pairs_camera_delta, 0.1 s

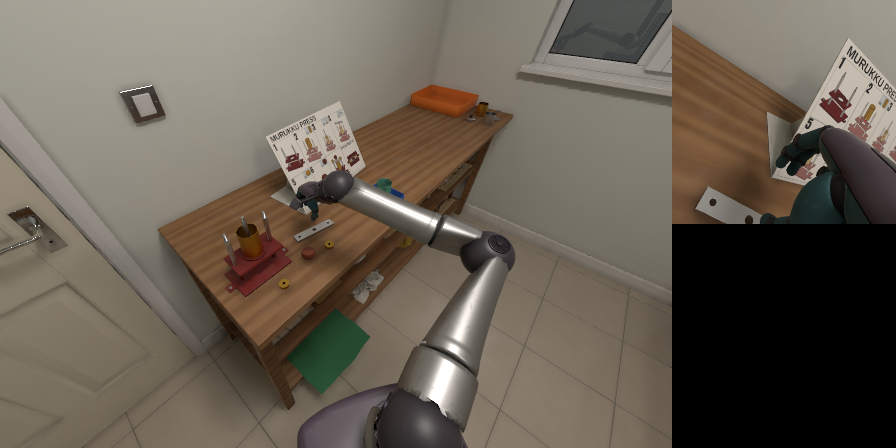R -88 -43 839, -10 58 81, -53 -72 45, 49, tips 15 15 124, 24 78 126, 6 78 125, -9 40 66, -21 39 60. Base. Camera 650, 0 -73 -68

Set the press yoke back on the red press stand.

position x=+12 y=+25 z=+41 rotation rx=-7.9 ry=+1.1 rz=-5.2 grip=+1 thumb thumb_x=+0 thumb_y=-1 thumb_z=+0 index index_x=+0 index_y=+0 index_z=+0 ring ring_x=+0 ring_y=+0 ring_z=-1 little little_x=+0 little_y=+0 little_z=-1 | base forward=+0 left=+0 turn_left=+0.0
